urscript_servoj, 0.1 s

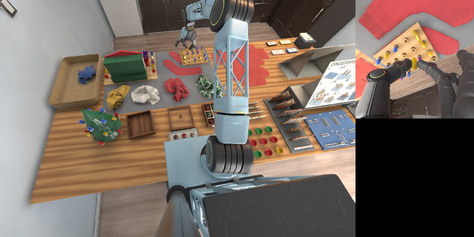R joints 11 58 19 63 -27 50 -40, 979 -48 942, 21 -8 -97, 60 80 7, 9, tips 0 -18 175, 30 99 174, 0 15 178, -30 99 175. Torso joints 525. Base. Camera 1 194 1655, 43 -7 -90, -15 -99 0
servoj([0.1994, 1.0107, 0.3367, 1.1079, -0.4652, 0.8765, -0.6939])
rq_move(239)
set_thumb([0.000, -0.018, 0.175])
set_index([0.030, 0.099, 0.174])
set_middle([0.000, 0.015, 0.178])
set_ring([-0.030, 0.099, 0.175])
set_torso([0.525])
set_base([0.000, 0.000, 0.0000])

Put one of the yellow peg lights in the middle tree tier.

servoj([0.1919, 0.8826, 0.3427, 1.2454, -0.4474, 0.8809, -0.6522])
rq_move(255)
set_thumb([0.000, -0.010, 0.172])
set_index([0.030, 0.095, 0.176])
set_middle([0.000, 0.001, 0.172])
set_ring([-0.030, 0.096, 0.176])
set_base([0.000, 0.000, -0.0001])
